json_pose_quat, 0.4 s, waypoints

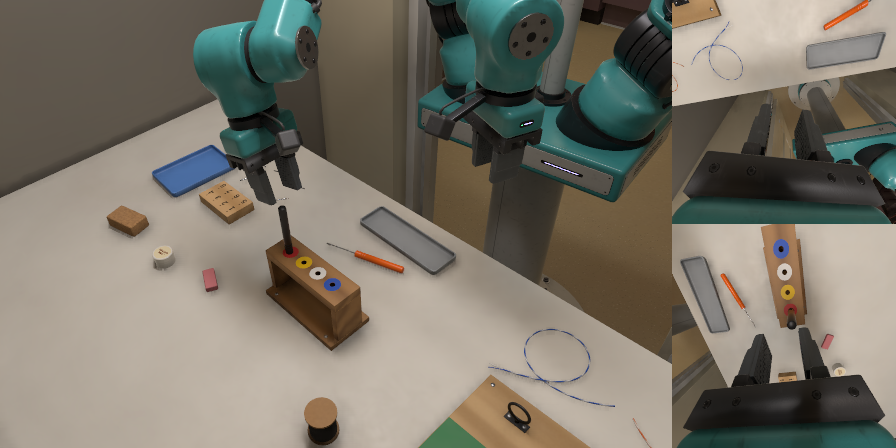R 723 -76 198, 2 26 -96, 100 -9 0, 36. L 546 167 243, 0 0 -100, -45 -89 0, 32. Camera 1120 442 690, -52 -54 -66, -67 74 -7
{"right": {"position": [0.723, -0.076, 0.198], "rotation": [0.090, -0.733, -0.668, -0.098], "gripper": 0.036}, "left": {"position": [0.546, 0.167, 0.243], "rotation": [0.001, -0.972, 0.234, 0.003], "gripper": 0.032}}

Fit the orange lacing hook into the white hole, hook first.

{"right": {"position": [0.684, -0.106, 0.204], "rotation": [0.091, -0.732, -0.668, -0.097], "gripper": 0.070}, "left": {"position": [0.571, 0.104, 0.173], "rotation": [0.000, -0.908, 0.420, 0.000]}}
